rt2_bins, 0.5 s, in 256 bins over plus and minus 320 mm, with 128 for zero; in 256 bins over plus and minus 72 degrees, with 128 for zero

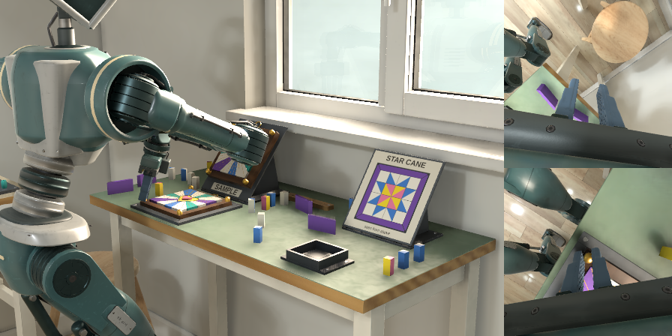R 261 75 35, -21 21 -96, 71 71 0, 13. L 290 398 155, 0 -1 -100, 80 60 -1, 28. Base. Camera -763 -1481 572, 65 72 -25, 74 -68 -2

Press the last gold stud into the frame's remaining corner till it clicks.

0 128 128 124 128 128 128 255 128 128 128 128 128 128 191 128 128 128
